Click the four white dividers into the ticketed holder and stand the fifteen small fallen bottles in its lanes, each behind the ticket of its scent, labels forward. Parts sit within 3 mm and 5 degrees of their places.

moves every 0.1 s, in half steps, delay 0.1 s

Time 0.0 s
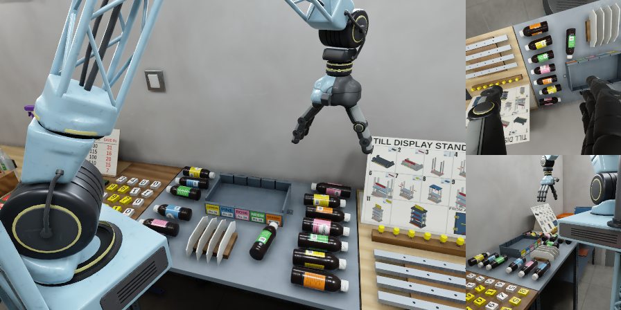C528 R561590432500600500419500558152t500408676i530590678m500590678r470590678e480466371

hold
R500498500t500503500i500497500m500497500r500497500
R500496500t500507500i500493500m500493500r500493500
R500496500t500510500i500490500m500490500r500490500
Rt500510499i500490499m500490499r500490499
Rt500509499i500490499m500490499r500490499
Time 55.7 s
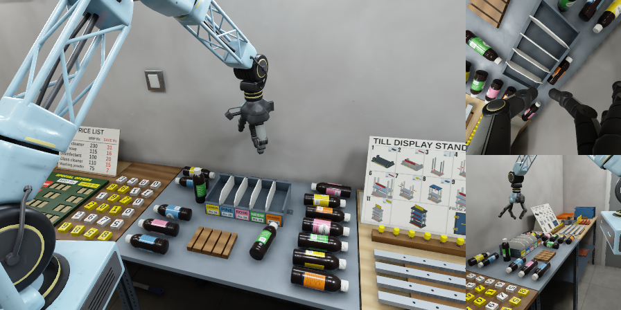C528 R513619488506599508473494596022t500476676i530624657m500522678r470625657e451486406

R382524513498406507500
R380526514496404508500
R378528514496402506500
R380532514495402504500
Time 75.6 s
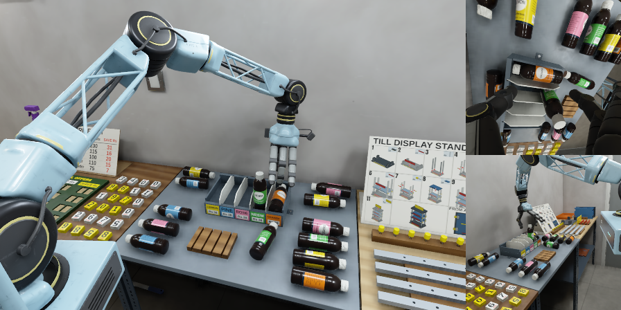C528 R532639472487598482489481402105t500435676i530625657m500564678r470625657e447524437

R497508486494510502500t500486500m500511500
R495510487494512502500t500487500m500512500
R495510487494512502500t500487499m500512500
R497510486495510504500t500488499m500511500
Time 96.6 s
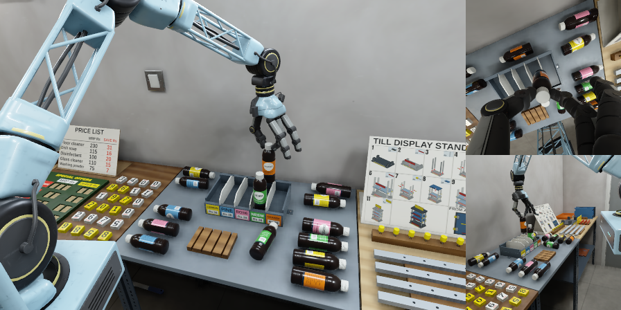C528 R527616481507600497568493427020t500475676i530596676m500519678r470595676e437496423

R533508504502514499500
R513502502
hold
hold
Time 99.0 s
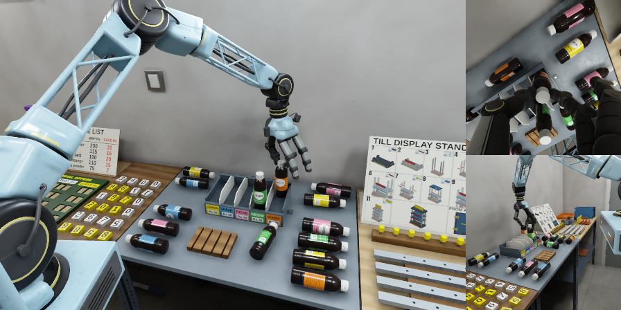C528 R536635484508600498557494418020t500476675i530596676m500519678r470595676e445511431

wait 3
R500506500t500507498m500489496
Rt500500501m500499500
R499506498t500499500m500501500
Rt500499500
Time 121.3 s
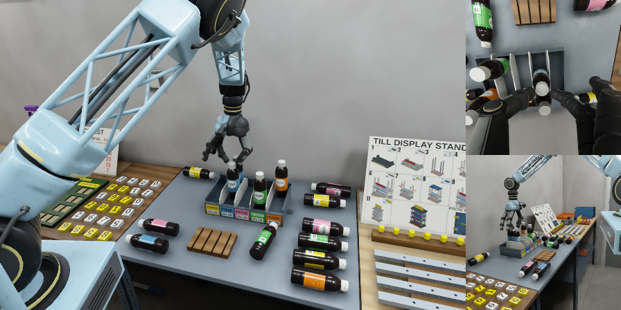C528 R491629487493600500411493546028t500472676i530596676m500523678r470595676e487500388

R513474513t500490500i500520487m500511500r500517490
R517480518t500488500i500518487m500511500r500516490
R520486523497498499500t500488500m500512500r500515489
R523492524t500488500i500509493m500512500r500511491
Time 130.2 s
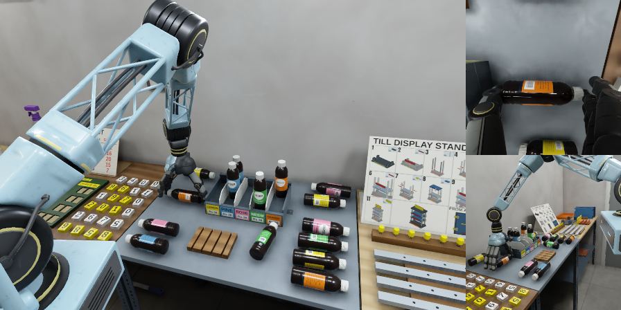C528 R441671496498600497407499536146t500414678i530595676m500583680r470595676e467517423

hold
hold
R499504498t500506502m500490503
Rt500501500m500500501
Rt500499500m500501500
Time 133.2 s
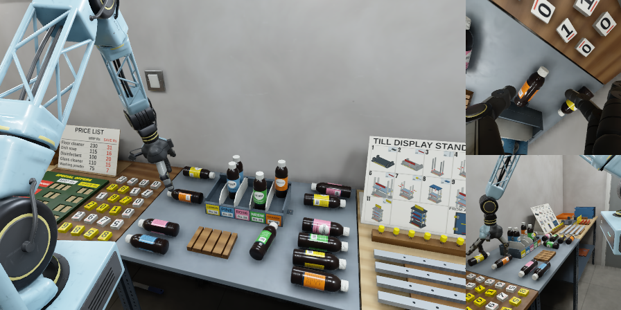C528 R427653501520597513484490598093t500435676i530624658m500552678r470625657e420492424

R479528507503554484500t500509500m500489500e407538536
R479530507503552484500t500509500m500488500e417544535
R483534506502540487500t500509500m500488500
R491528503499526492500t500510500m500494500
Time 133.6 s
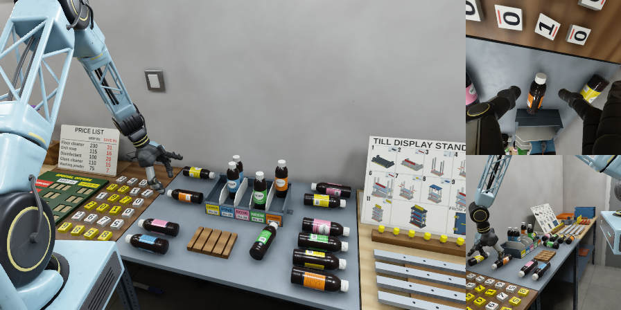C528 R422659502533594506521487597070t500445676i530624658m500538678r470625657e401499431

R496514501501512496500t500511500m500495500
Rt500512500m500496500
Rt500512500m500497500
Rt500512500
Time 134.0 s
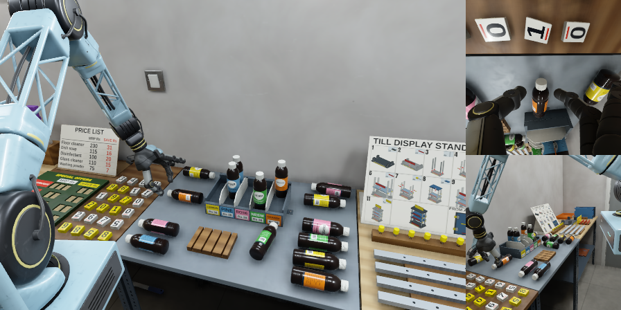C528 R421662503537593502533485593050t500456676i530624658m500530678r470625657e396504434

Rt500502499m500496499
Rt500505498i500499501m500490497r500497502
R500502500t500503499i500501499m500500501r500499500
R506516498t500502500m500500501
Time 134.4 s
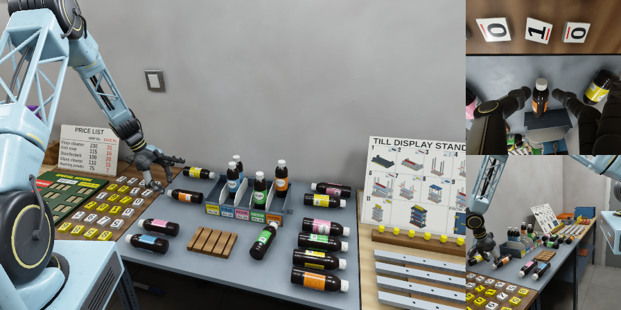C528 R421662503537593502532485594037t500464676i530624658m500525677r470624658e396504434

R514534497t500505499i500498502m500496499r500497503
R516544497498500501500t500501501i500501499m500501500r500502499
R516542497t500504501i500502498m500500501
R512530498t500506501m500499501
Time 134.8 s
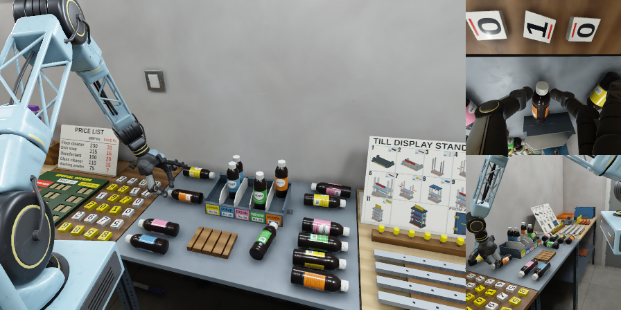C528 R423668502537593501532486594030t500468675i530622659m500522677r470623659e396508437

R506514500t500504500m500496500
Rt500505500m500496500
Rt500505500
Rt500505500
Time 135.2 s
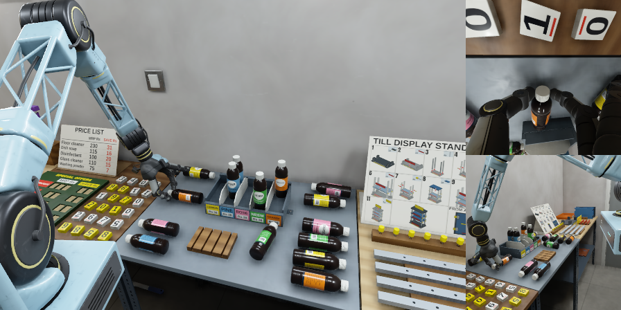C528 R425673502537593501532486594025t500473676i530622659m500521678r470625657e397511439

R500500500t500502499i500502498m500495498r500499501
Rt500504498i500499501m500490496r500496503
Rt500506497i500494505m500487495r500491507
Ri500491507r500492506
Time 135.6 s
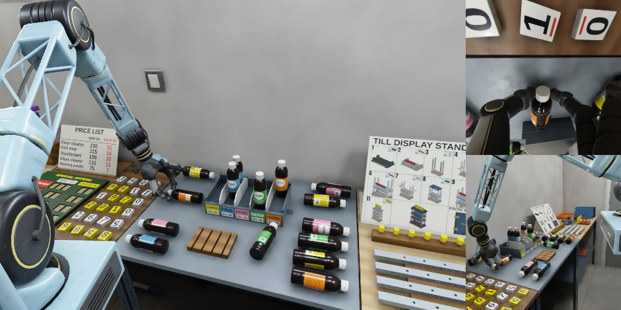C528 R425673502537593501532486594022t500474676i530621660m500520678r470622659e397511439

R502492499t500507498i500490507r500492506
R504482499i500492506r500492506
R508462497501502502500i500492505r500492505
R511440496501504504500i500492505r500492505
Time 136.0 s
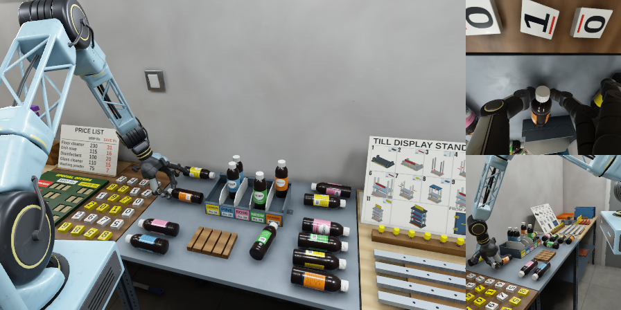C528 R425670502537593501532486594022t500475676i530611668m500520677r470612667e397510438

R523422492501504508500i500495503r500492505
R533412486499504511500i500495503r500492505e564434453
R549416481499506511500i500495502r500492505e574436449
R560426477499506511500i500496502r500493504
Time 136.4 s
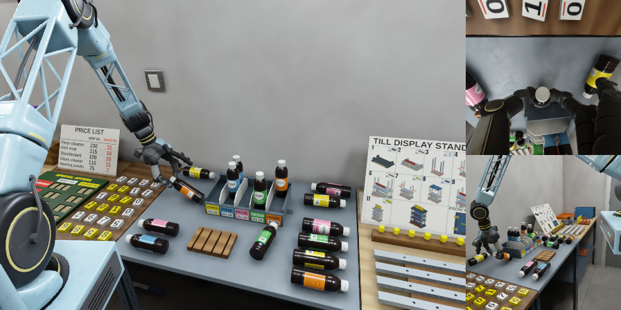C528 R431654500531595501536487593022t500475676i530603673m500520677r470602673e405498430

R570444476499504509500i500497501
R574460475496502508500i500496502
R567474475499502509500
R558482478503502514500i500496502
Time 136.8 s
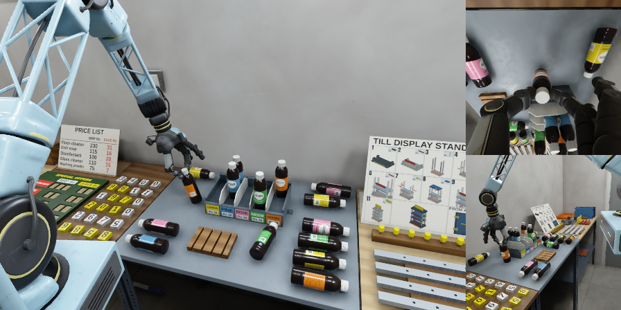C528 R445643494525597499539491592021t500475676i530598675m500520677r470597676e420488421

R545482483505500520500
R535482486508500525500e571484461
R520484491508500525500e562488464
R509486497509500520500
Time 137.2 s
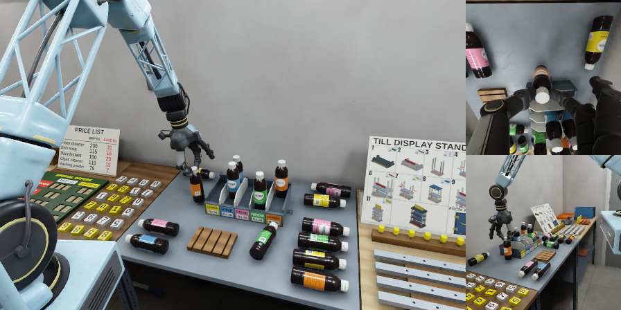C528 R454640491510599504540492591021t500475676i530595676m500519677r470597676e434485413

hold
hold
R498498501501502502500
hold
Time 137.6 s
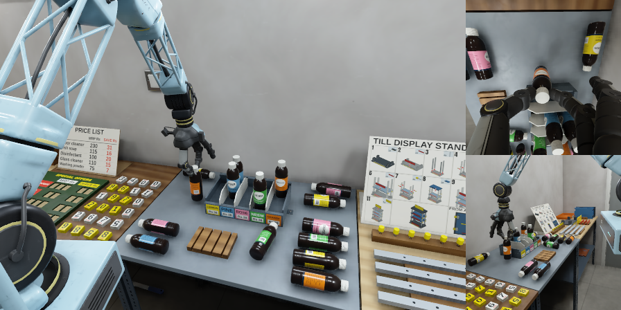C528 R455638491504600507541492591021t500475676i530595676m500519677r470597676e441484409

hold
R500486500500498500500
R500470500500494500500t500511496i500501499m500484494r500500499
R504442499500488500500t500514495i500500499m500480492
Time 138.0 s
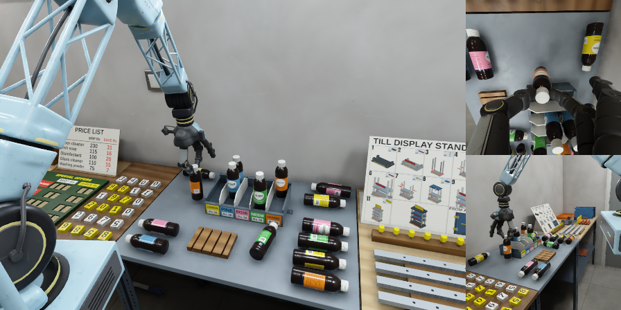C528 R455636491503600507540492591021t500475676i530595676m500519677r470597676e442483408

R508418497497480499500m500480492r500499500
R515398495497470499500m500480492r500499501
R526390491499462498500i500500501r500498501
R547392484499458498500t500514495
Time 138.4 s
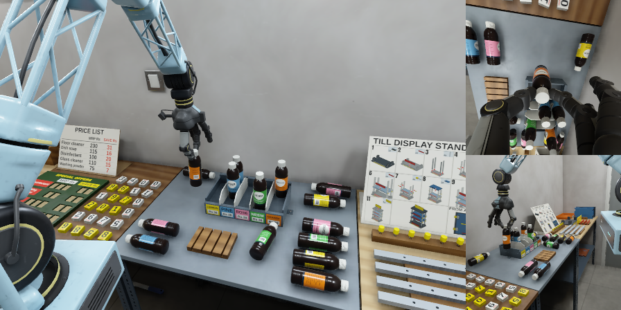C528 R457618490503600507523492597020t500475675i530595676m500519677r470596676e442476400

R563400481497454499500
R581416477497450499500
R594430472497450499500
R605442468499452498500
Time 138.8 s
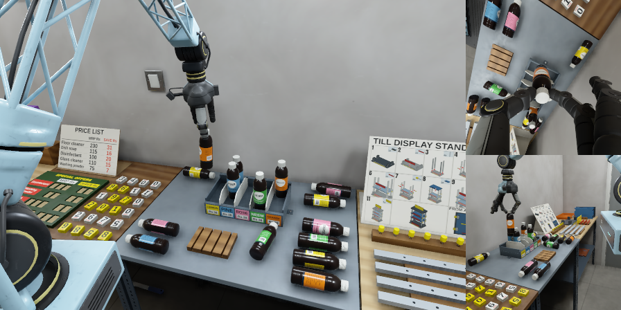C528 R472598486503600507488493599020t500475675i530595677m500519677r470594676e446470386

R611452466499452498500e550504455
R613464466499452498500e556510460
R617474464499452498500e556514466
R617486464501450497500e559518469
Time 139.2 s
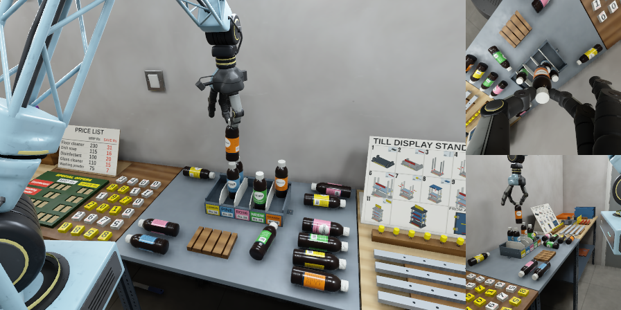C528 R496589478501600508453494588020t500475675i530595677m500519677r470594676e457470376

R613502466501450496500e563526474
R605524468501452496500
R592546473501452497500
R573572477501454497500
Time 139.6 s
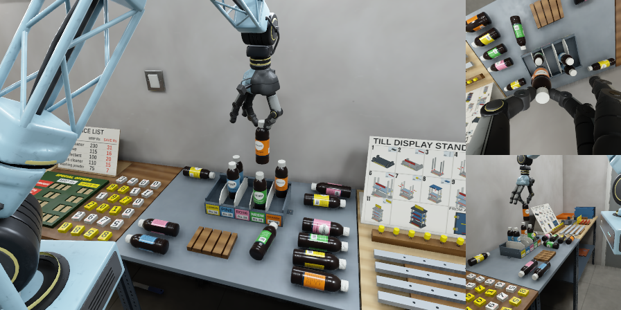C528 R519591471501600509424495565020t500475675i530595677m500519677r470594676e470475370

R551590483503460497500
R528594490503468497500
R511584496501476497500
R504560499501486497500
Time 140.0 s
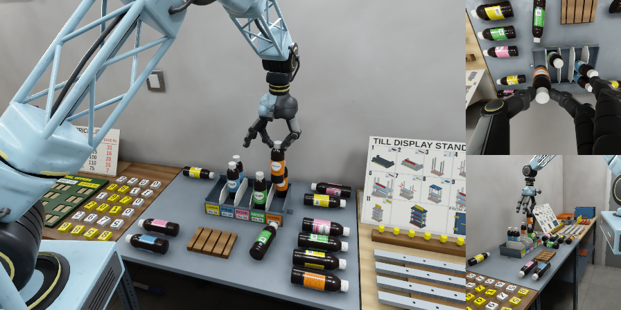C528 R530610468499600510409495542020t500475675i530595677m500519677r470594676e484486370

R500536500502494499500
R499514498
hold
hold
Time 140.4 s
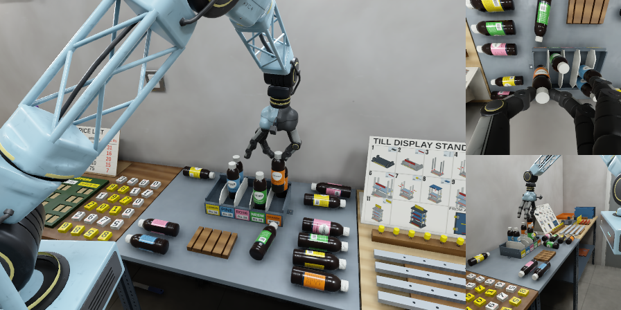C528 R530617468499599511407495537020t500475675i530595677m500519677r470594676e488490371

hold
hold
R501508502
R502518506
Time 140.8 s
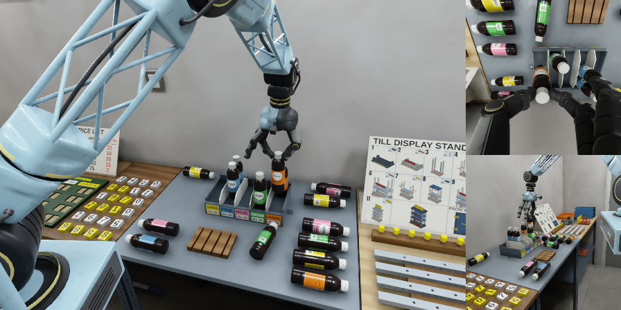C528 R530617468499599511407495538020t500475675i530595677m500519677r470594676e487490371

R504528511502498499500
R505530513
R504532511
R503530509
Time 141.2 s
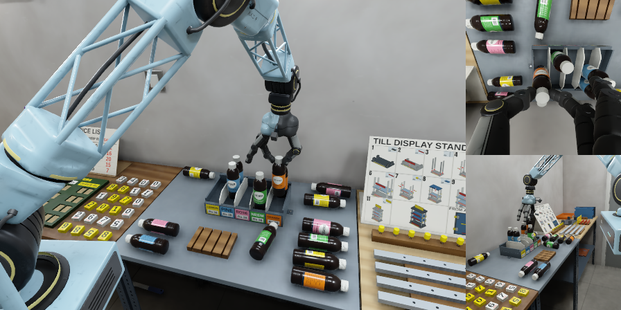C528 R531624470499599511407495537020t500475675i530595677m500519677r470594676e490493373

R501520504
R500504500
hold
hold
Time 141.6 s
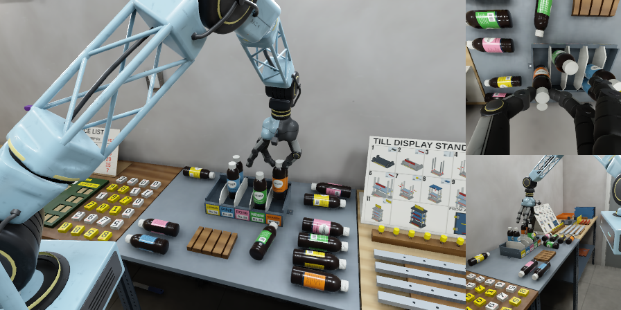C528 R531627471499599511407495537020t500475675i530595677m500519677r470594676e491496375

R500508500
R500518500
R499524498
R497522499
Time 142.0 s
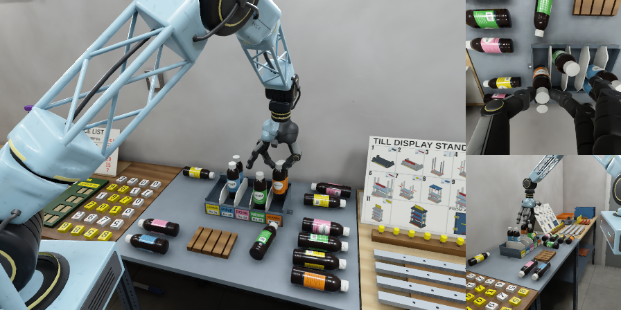C528 R531630471499599511407495537020t500475675i530595677m500519677r470594676e492497376

R498516501
R500510500
R500506500
R500504500
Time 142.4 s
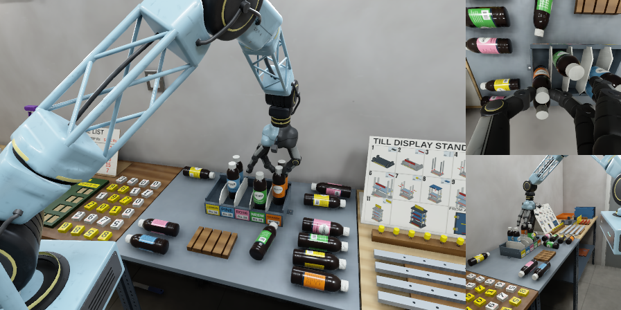C528 R531634471499599511407495537020t500475675i530595677m500519677r470594676e493498377

R500502500
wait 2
R500504500t500507498m500490497
Rt500501500m500499500
R498504501t500499500m500501500
R498504501t500499500
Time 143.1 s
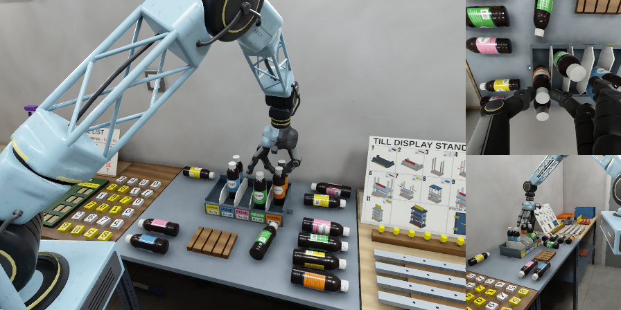C528 R531634471499599512407495537021t500475675i530595677m500520678r470594676e493499377

R498494501t500499500m500500499
R502478499m500499500e501494489
R513458500501508502500t500497500m500502500
R531448498501518502500t500494500i500511494m500507500r500511494
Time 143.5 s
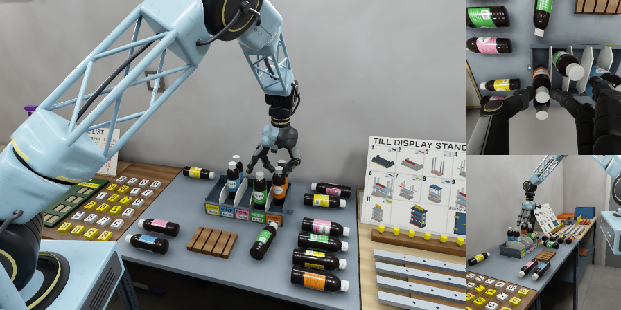C528 R531633471499599511407495537024t500473676i530595677m500521677r470594676e493498376

R564464495500538506500i500517490m500508500r500517491
R594490495501558508500t500498500i500517490m500505500r500517491
R612520493501570510500i500516489r500516490
R614536493504572511500i500514490r500514489
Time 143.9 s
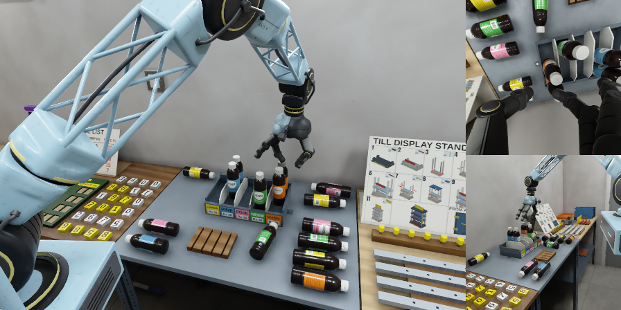C528 R544625471498599512421491560036t500468676i530609669m500528678r470609669e494499376

R609550492505574509500i500510492r500511491
R607562493506574506500i500506495
R599572494508574506500i500503497
R595578493510572505500
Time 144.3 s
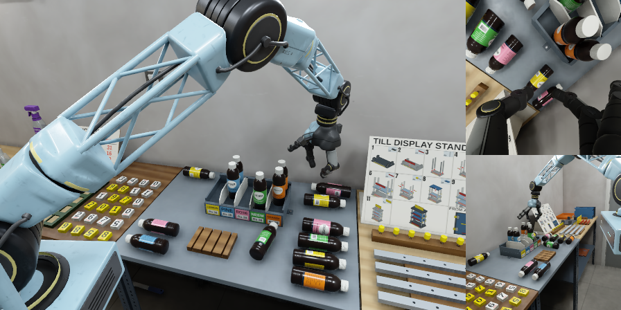C528 R568635469498599516465484592036t500469676i530623659m500528678r470623658e502514380

R585584494510570503500
R570590495509566501500
R546582497508546499500
R527564497506524498500
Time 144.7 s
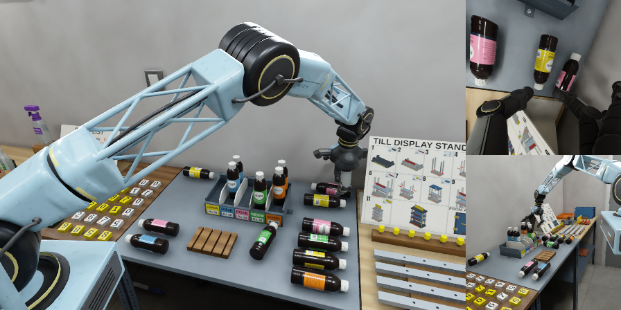C528 R586653468504597522516478596035t500469676i530624657m500528678r470624657e508530385

R510534499501510497500
R500512500
hold
hold
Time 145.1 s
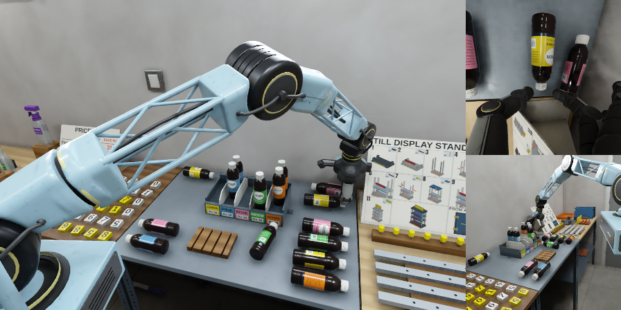C528 R590662468507597523527476593035t500469676i530624657m500528678r470624657e510536386

R501520502
R499538504t500501500m500499500
R500548506
R501540508502500499500t500504499i500496503m500494499r500497503
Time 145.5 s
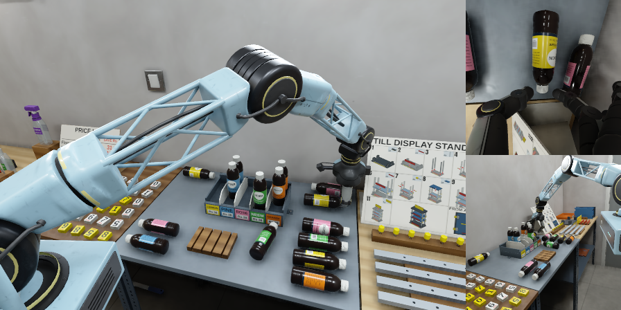C528 R590666468507597523527476593035t500469676i530624657m500528678r470624657e510539387

R499528504t500503500i500501500m500498500r500501499
R501510502t500504500m500496500r500501499
R499502498t500504501m500497501
Rt500504501
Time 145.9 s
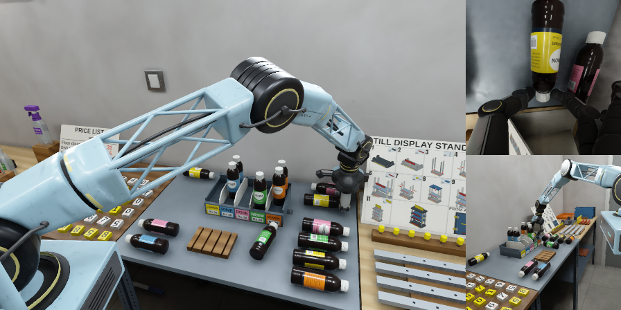C528 R590672469507597524527475593029t500472675i530625657m500525677r470623659e511544388

R500500500t500504500m500497500
Rt500502499i500498502m500496499r500502498
Rt500504498i500494505m500492497r500499501
Rt500506497i500493506m500489496r500494505
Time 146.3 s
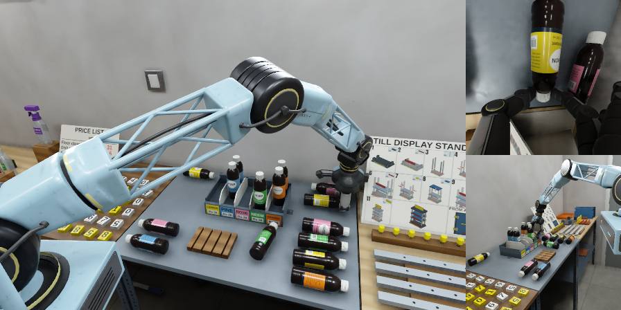C528 R590672469507597524527475593024t500475676i530625657m500523678r470622659e511544388

Ri500493506r500491507
R498490501500498500500t500508498i500492506m500489497r500491507
R494478502499496503500i500492506r500492506
R486456503500494506500i500492506r500492505
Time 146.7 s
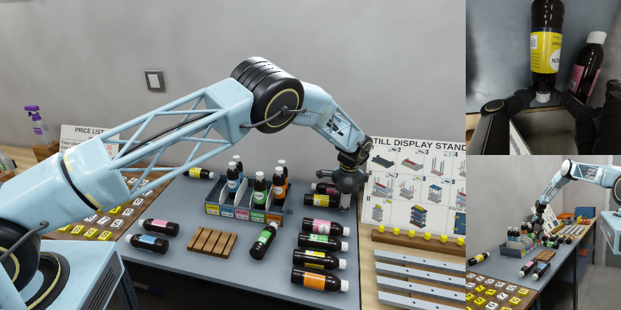C528 R590672469507597524526475593022t500476675i530617664m500521677r470614666e511543388

R481438506499490509500i500492505r500495503e500474483
R470420510499486515500i500492505m500489496r500497502
R456414515497484522500r500495503
R441420520495484523500i500494503
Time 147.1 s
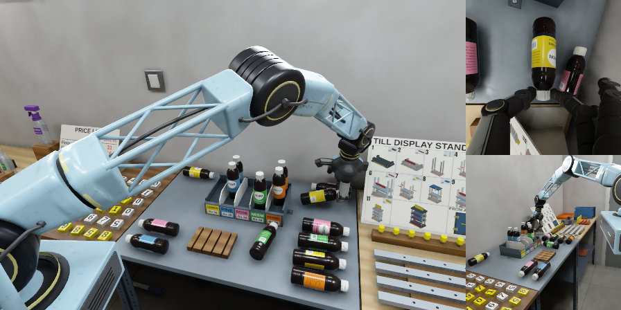C528 R585659471499597524521477595022t500476676i530606671m500521678r470607670e511538385

R430430524493486522500i500495503r500497501
R424446524489490518500i500495502r500498501
R424462524489492512500i500496502r500498501
R427472523490496501500r500496502
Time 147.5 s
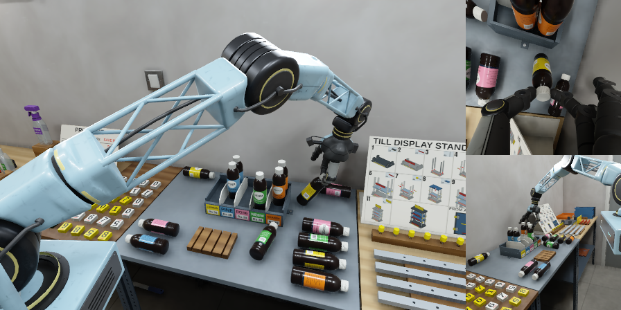C528 R571645475483597518515485598022t500476676i530600674m500521678r470602673e508532387

R439478519489498491500i500496501
R452478514490498482500
R466482512492500477500i500497501r500497501
R480484505496500476500
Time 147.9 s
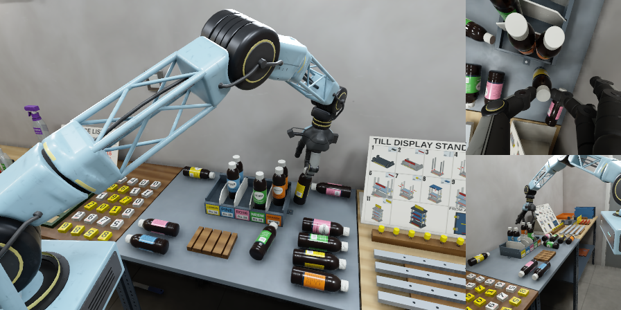C528 R558640479488599510512491599022t500476676i530595676m500521678r470599675e499521393

R490486501498500482500
R496492499499500490500r500498501
hold
hold
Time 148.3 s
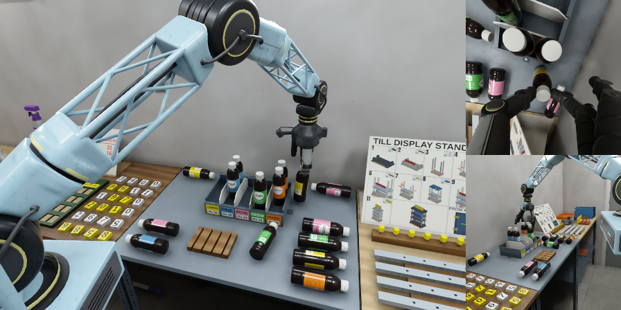C528 R555638480501600508511492599022t500476676i530594676m500521678r470596676e492512396

R499496503
hold
hold
hold
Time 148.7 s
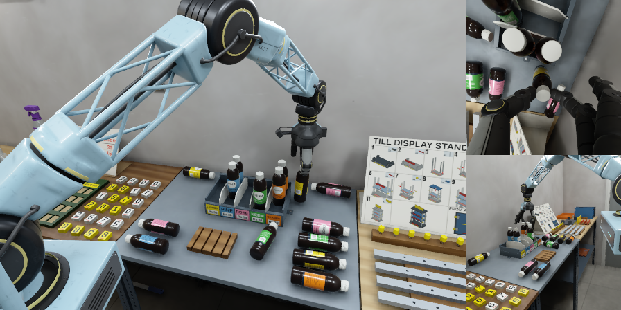C528 R555638480501600508511492599022t500476676i530594676m500521678r470595676e492512396

hold
R498496501
hold
hold
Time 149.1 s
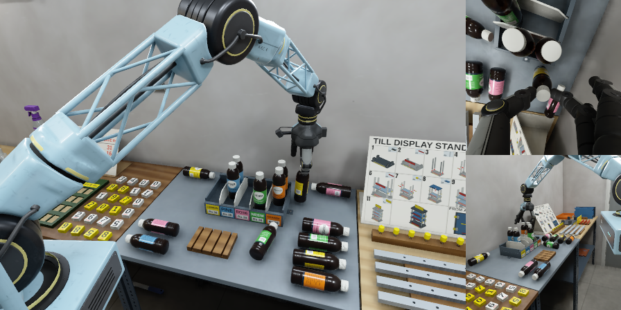C528 R555638480501600508511492599022t500476676i530594676m500521678r470595676e492512396

hold
R499486498500496500500t500511496i500502499m500483494r500501499
R499470498500492500500t500514495m500479492
R497442499500484500500t500515495i500501500
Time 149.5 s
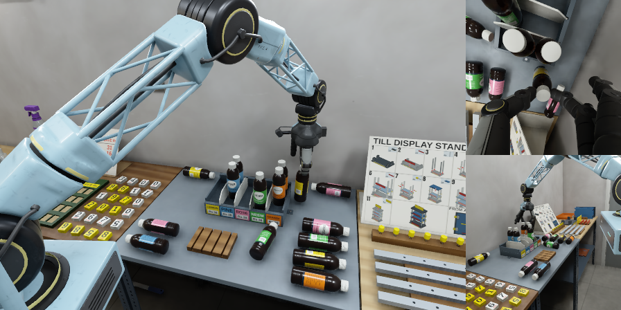C528 R555637480501600508510492599021t500476676i530594676m500521678r470595676e491512396

R497418497500476500500m500479492r500499500
R494394494500464500500i500499501
R487382487500452500500
R476382479500444500500
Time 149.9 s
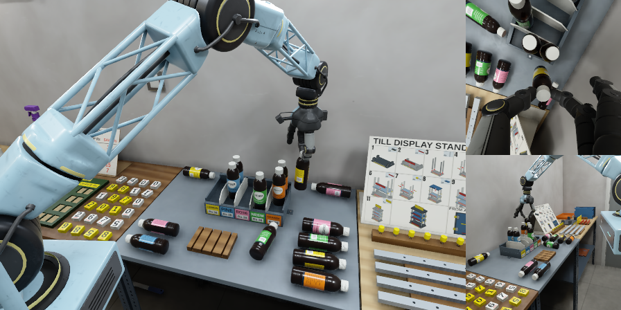C528 R554621479500600508492492599021t500477676i530596676m500521678r470594676e489504391

R462390469500438500500
R444404460500434500500e476436436
R426420451500432500500e470434432
R409442449498432501500e462434433
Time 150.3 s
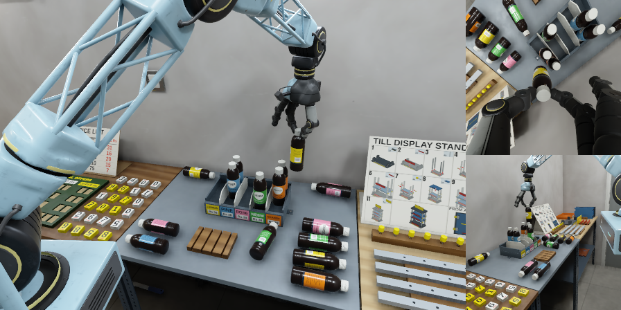C528 R546598473498600508449492586021t500477676i530595676m500521678r470594676e484491379

R395460452498432501500
R384478464500432500500
R379492474501432502500
R377504493501432502500
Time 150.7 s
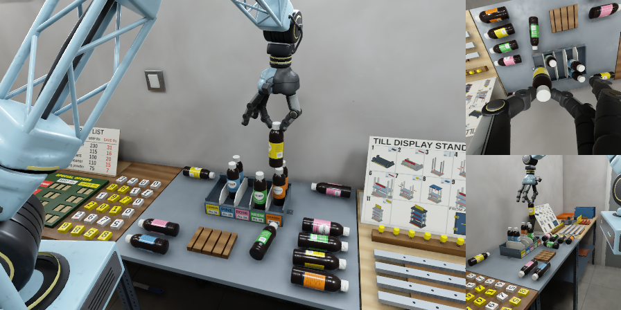C528 R525588464496600506413493550021t500477676i530595677m500521678r470594676e475477365

R379514512499432503500
R385522535499432503500
R394526553501434502500e515518531
R408534572501434502500
